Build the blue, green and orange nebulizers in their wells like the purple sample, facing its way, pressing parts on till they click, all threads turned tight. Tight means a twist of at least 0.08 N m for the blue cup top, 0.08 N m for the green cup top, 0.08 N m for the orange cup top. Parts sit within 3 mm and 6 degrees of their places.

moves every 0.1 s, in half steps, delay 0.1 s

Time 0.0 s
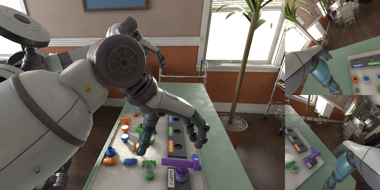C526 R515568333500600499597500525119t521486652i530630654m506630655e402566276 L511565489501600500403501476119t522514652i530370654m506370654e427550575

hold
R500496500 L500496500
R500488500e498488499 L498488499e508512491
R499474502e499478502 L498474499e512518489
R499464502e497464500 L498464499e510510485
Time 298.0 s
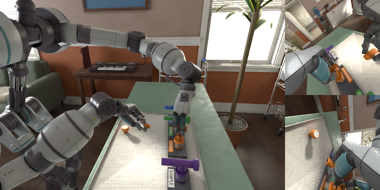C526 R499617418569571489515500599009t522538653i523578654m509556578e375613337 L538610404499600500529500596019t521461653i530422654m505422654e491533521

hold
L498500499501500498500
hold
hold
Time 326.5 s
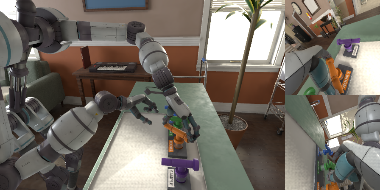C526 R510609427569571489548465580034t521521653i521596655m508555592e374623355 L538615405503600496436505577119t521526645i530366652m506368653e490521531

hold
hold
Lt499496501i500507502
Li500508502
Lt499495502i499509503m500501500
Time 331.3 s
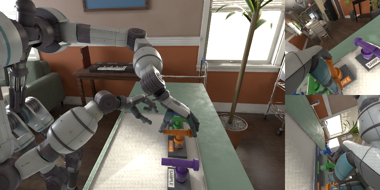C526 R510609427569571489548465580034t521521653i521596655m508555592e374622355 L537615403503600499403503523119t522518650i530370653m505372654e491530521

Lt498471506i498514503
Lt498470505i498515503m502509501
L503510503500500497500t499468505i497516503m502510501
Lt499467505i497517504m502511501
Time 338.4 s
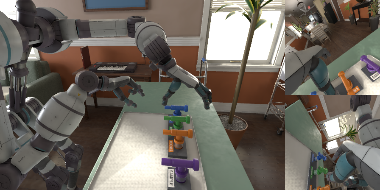C526 R492587430569571489548465581034t521521653i521596655m508555592e375622355 L542581403503600499403504525119t521527644i530357645m506356646e492511524

done
